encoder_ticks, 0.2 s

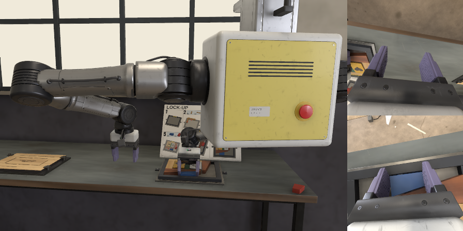R joints 67 -5 -102 63 -58 81 -108, 365 138 887, -74 15 -66, 20 98 0, 64. L joints 74 90 -101 137 66 -67 39, 304 388 973, 11 -2 -99, 21 98 0, 65. Torso joints 411. Base. Camera -685 307 1288, 98 -10 -15, -10 -100 1
2806,1993,883,2768,1388,2972,825,64,2891,3075,901,3609,2794,1284,2497,65,411,0,0,2048

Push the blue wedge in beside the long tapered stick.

2801,1973,885,2740,1387,2977,818,55,2891,3075,901,3609,2794,1284,2496,65,411,0,0,2048
